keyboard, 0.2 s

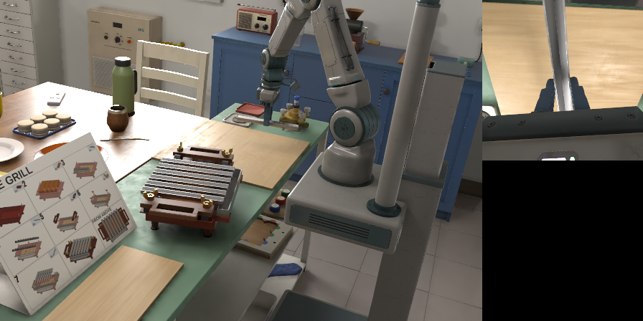R 143 666 1754, 0 100 0, -27 0 -96, 23. Base. Camera 802, 3 43 90, 100 -7 0

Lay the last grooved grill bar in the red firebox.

> a23 r23 s31 q1 x23
